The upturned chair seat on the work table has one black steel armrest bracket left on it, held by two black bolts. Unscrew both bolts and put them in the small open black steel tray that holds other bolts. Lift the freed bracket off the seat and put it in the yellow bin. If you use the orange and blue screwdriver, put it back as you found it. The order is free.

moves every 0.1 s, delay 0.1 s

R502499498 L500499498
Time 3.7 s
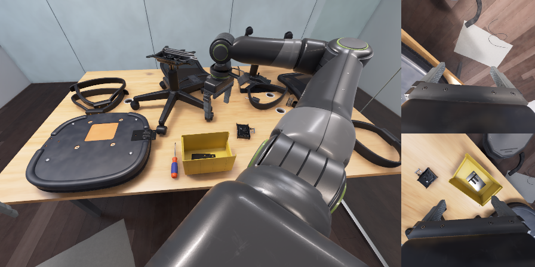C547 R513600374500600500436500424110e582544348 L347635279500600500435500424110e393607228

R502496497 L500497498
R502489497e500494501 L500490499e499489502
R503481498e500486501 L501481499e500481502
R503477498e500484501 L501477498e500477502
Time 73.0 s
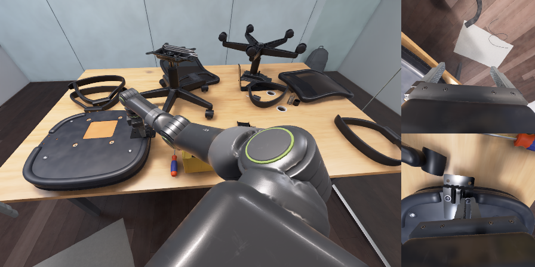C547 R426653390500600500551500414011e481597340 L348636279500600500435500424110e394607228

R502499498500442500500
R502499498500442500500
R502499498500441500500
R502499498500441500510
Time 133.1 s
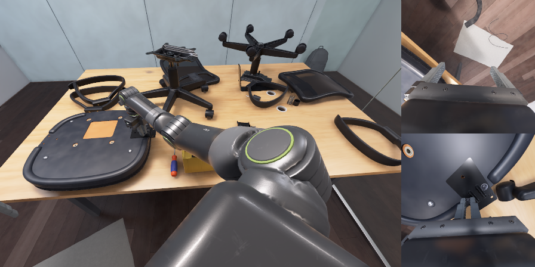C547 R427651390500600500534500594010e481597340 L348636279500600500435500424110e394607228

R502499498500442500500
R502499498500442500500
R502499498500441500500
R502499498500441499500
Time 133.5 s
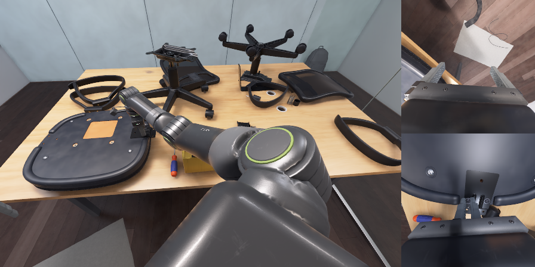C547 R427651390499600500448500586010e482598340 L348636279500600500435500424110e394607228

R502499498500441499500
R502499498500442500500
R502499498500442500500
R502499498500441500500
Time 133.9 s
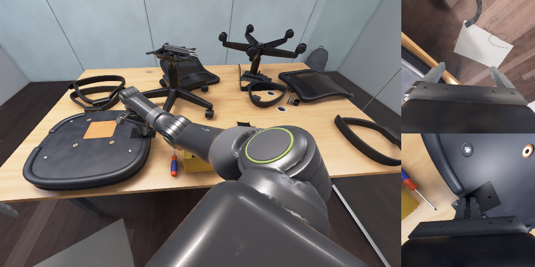C547 R427651390500600500401500514010e482597340 L348636279500600500435500424110e394607228

R502499498500441499500
R502499498500441499500
R502499498500441500500
R502499498500441500500
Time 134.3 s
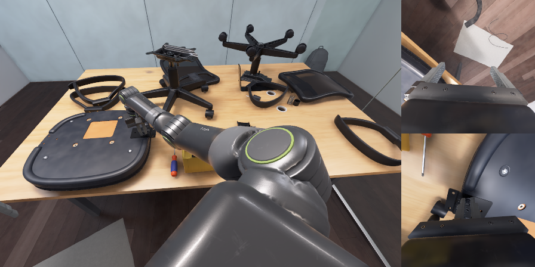C547 R426651390500600500428500431010e481597340 L348636279500600500435500424110e394607228

R502499498500441500500
R502499498500441500500
R502499498501441500500
R502499498501441500500
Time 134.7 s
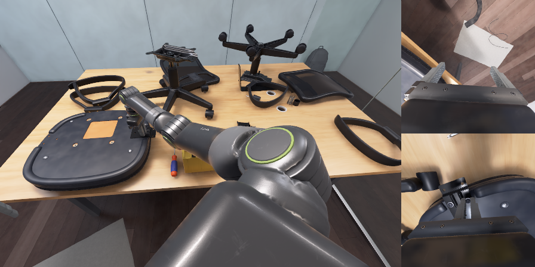C547 R426651390499600500509500400010e482597340 L348636279500600500435500424110e394607228

R502499498500442499500
R502499498500442499500
R502498499500441500500
R502498499500441500500
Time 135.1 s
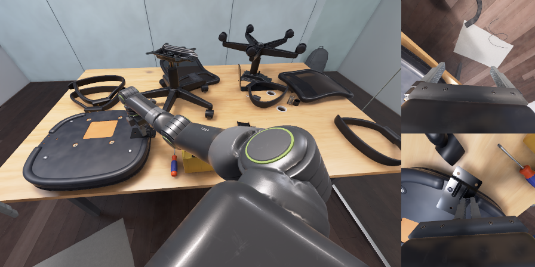C547 R427651390500600500583500444010e481597340 L348636279500600500435500424110e394607228

R502497499500441500500
R502497498500441500500
R502497498500441501500
R502498499500446501500
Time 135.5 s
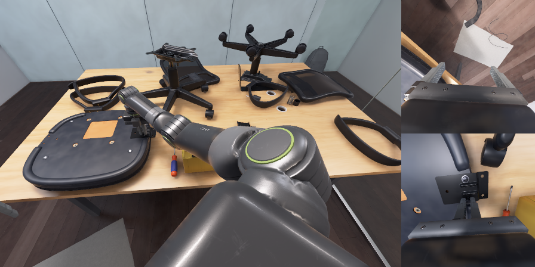C547 R427651390500600500595500530010e482597340 L348636279500600500435500424110e394607228

R501498499500466500500
hold
hold
hold
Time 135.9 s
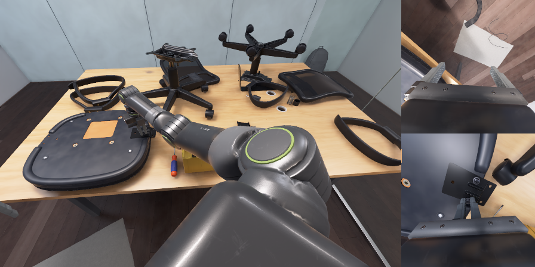C547 R427650390500600500582500557010e481597340 L348635279500600500435500424110e394607228

hold
hold
R501498497
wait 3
R501486498
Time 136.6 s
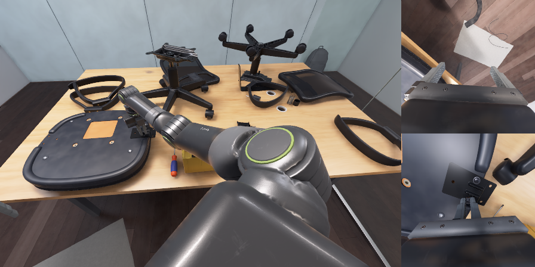C547 R426650390500600500582500557010e481597340 L348635279500600500435500424110e394607228

R505475500501502500500
R523475505504511501500
R543484509507521501500
R556494513509528501500
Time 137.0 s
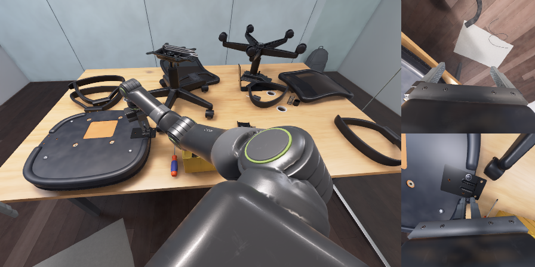C547 R436641392499600506590498543010e491603342 L348636279500600500435500424110e394607228

R560501515509531501500
R562504515509531500500
R562503514509531499500
R562501513508531498500
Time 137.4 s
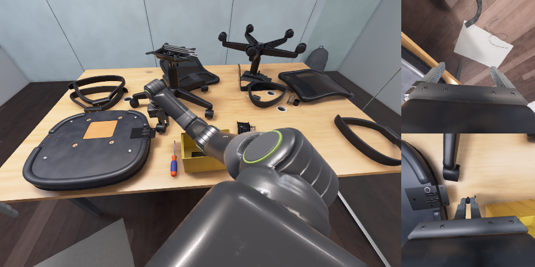C547 R465642399506598521599496491010e513612343 L348635279500600500435500424110e394607228

R561500513507530498500
R562499513507531497500
R562499512507531497500
R562499511506531497500
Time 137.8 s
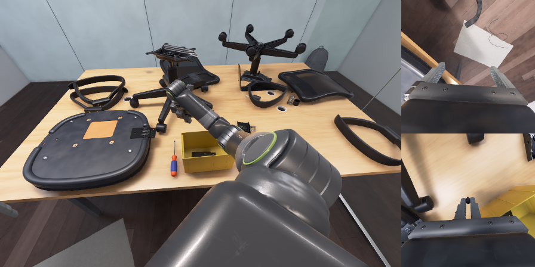C547 R489642405519595524587495451010e532612345 L348635279500600500435500424110e394607228

R561500511506531497500
R561504511506530496500
R561508510505530496500
R560511509504530496500
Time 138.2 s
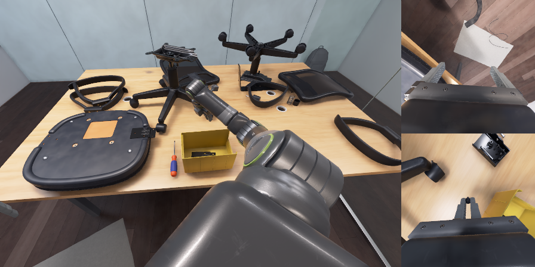C547 R519645411536591518550497414010e547607347 L347635279500600500435500424110e393607228

R558511509503529496500
R552510507503526496500
R543508505503522497500
R531506503502515497500
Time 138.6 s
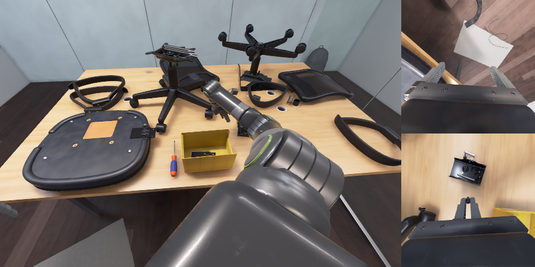C547 R540650414545589506515499401010e554602348 L347635279500600500435500424110e393607228

R518502501501508498500
R508500500501504499500
hold
hold
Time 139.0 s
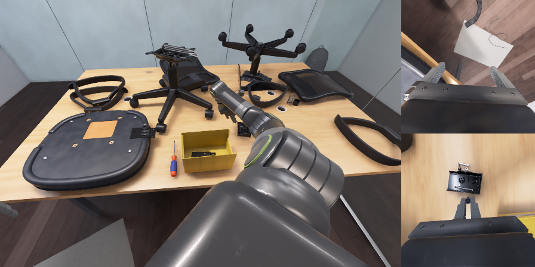C547 R543651415547588504510500400010e555601348 L347635279500600500435500424110e393607228

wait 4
R499499499
hold
hold
hold
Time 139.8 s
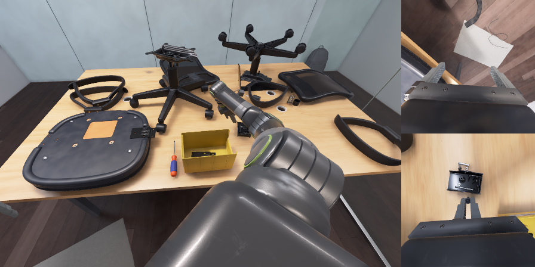C547 R543651415547588504510500400010e554601349 L347635279500600500435500424110e393607228

R514504498
R527511498
R532517498
R528520498
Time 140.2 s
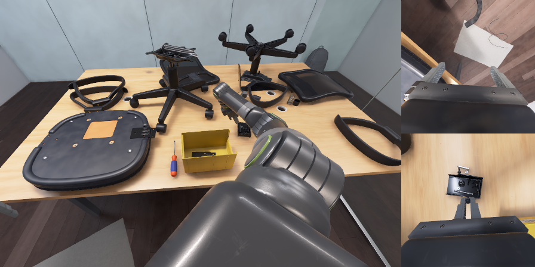C547 R551655415547588504510500400010e560601347 L347635279500600500435500424110e393607228

R517522498
R506522498
R501518498
R500510498501500500514
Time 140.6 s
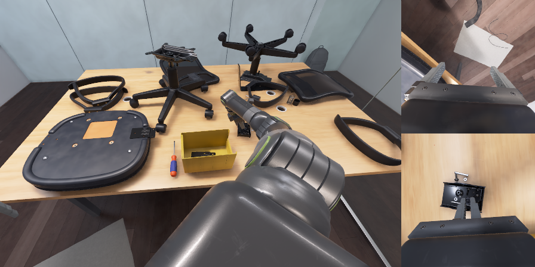C547 R557665415547588504510499400010e558604345 L347635279500600500435500424110e393607228

R500504498
hold
hold
hold
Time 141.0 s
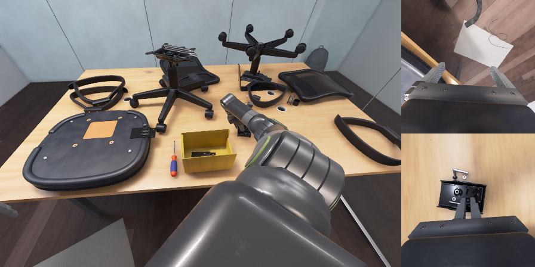C547 R557667414547588505510500400024e558604345 L347635279500600500435500424110e393607228

hold
hold
hold
hold
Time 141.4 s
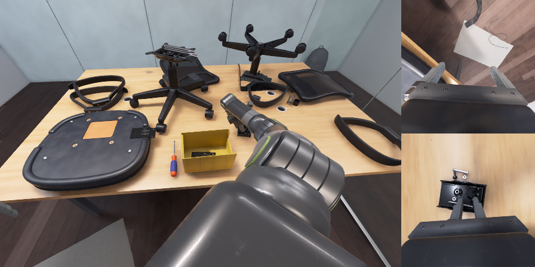C547 R557667414547588505510500400024e558604345 L347635279500600500435500424110e393607228

hold
R495483498
R488467498501501500491
R475461497505508503500
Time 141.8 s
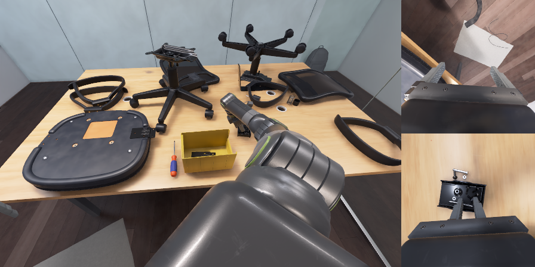C547 R555662414547588505510500400024e560602345 L347635279500600500435500424110e393607228

R464463495511517506500
R454473495517527509500
R449483496521534511500
R448488496522536512500
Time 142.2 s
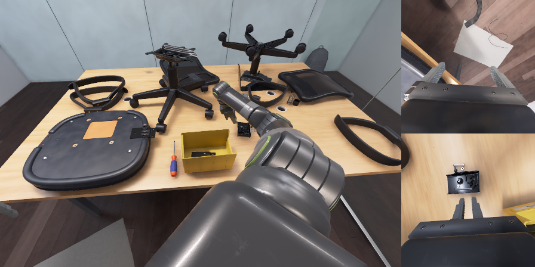C547 R538649413540591510478520404015e557601347 L347635279500600500435500424110e393607228

R448488496522537513500
R447487495521538513500
R445486495519539513500
R445487494514541514500
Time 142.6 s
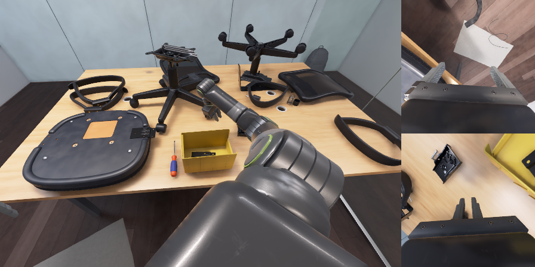C547 R515644412531593520427537442015e545606348 L347635279500600500435500424110e393607228

R444487493510542516500
R445487493508542517500
R446487493507542517500
R446488493507542517500
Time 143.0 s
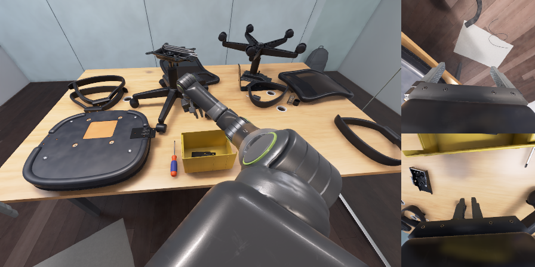C547 R490639410520596518402520504015e527606350 L347636279500600500435500424110e394607228

R445487493507542517500
R444486493506543516500
R443486493504544514500
R443486492500544510500
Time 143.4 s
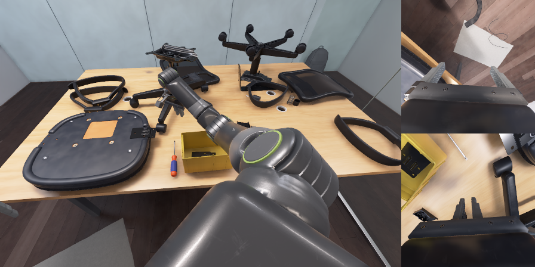C547 R466634407508598518423495564015e509603349 L348635279500600500435500424110e394607228

R445486491496544508500
R446486491495545507500
R448487491495544507500
R453487491496539506500
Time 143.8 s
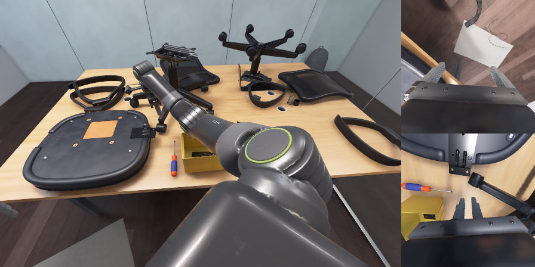C547 R441628404506600507482494598015e486588349 L348636279500600500435500424110e394607228

R461489493497532505500
R473492495498522504500
R485495496499514503500
R495497497
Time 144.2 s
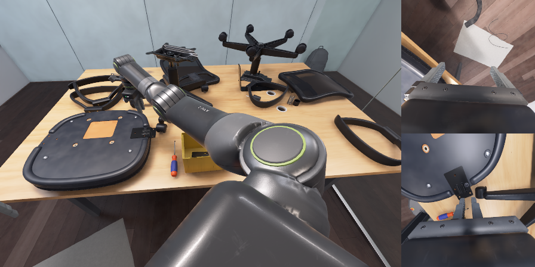C547 R426625403501600500524500597015e474570347 L348636279500600500435500424110e394607228

R501498497500502501500
hold
hold
hold
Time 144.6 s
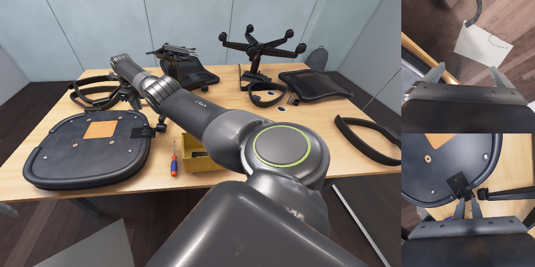C547 R424625403500600500528500596015e473568347 L348636279500600500435500424110e394607228

hold
R504500496 L501501499
R504506495e499506499 L501507499e499505502
R503513495e499515499 L501515499e499513502
R503521496e497516499 L501521499e499519502
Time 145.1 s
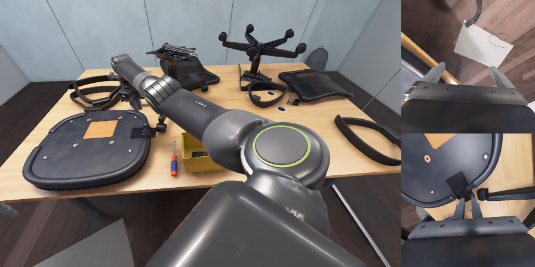C547 R424625403500600500528500596015e473570347 L348636279500600500435500424110e394609228

R502524497e496514499 L500525499e500520502
R503523496e497516499 L501524499e500520501
R503520496e498518499 L501521499e499519502
R504518496e498519499 L501519499e499518502
